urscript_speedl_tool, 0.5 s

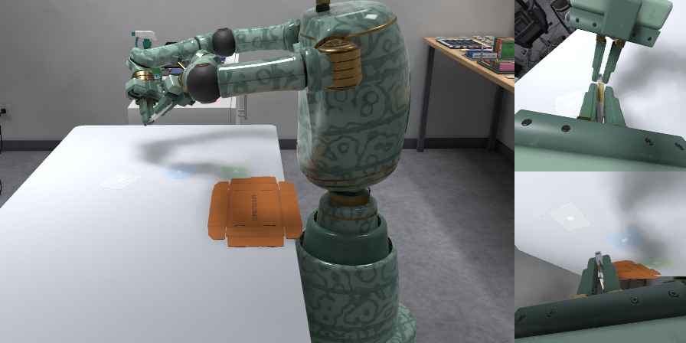R -332 506 1699, 18 72 -67, 64 43 64, 10. L -289 471 1680, -69 69 23, 64 44 63, 12. Base. Camera 1405, 0 37 93, 100 0 0

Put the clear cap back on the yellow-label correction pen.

speedl(in_tool([0.000, 0.000, 0.000, 0.00, 0.00, 0.00]), a=5) # right
rq_move(254) # right
speedl(in_tool([0.001, -0.001, 0.009, 0.00, 0.00, 0.00]), a=5) # left
rq_move(254) # left
set_base([0.000, 0.000, 0.000])
